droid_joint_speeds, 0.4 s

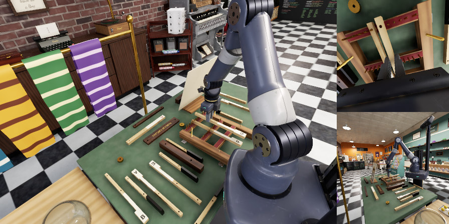R joints 56 44 102 0 33 -31, 279 -329 91, 0 0 -100, -42 -91 0, 11. Torso joints 575. Base. Camera 224 410 712, 28 -74 -61, -95 -31 -6

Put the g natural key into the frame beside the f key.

[0.00, 0.08, -0.01, 0.00, -0.06, 0.00, 1.00, 0.000, 0.000, 0.000, 0.000]
